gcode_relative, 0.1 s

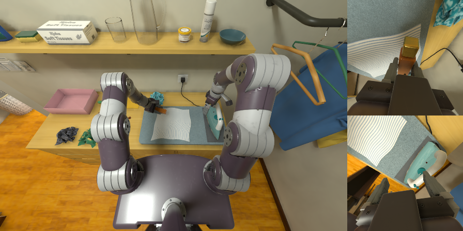R 449 -227 1134, -1 0 -100, 74 -67 0, 94. L 523 108 1000, 17 -52 -84, 89 -29 36, 38. Base. Head 0 57. Camera 14 0 1722, 54 0 -84, 0 -100 0

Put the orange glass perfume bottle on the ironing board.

T1 G91 G1 X4.8 Y1.6 Z-2.6 A0.0 B-0.1 C1.5 S94.0
T2 G91 G1 X-3.2 Y-13.9 Z-4.6 A0.4 B2.7 C1.7 S0.0
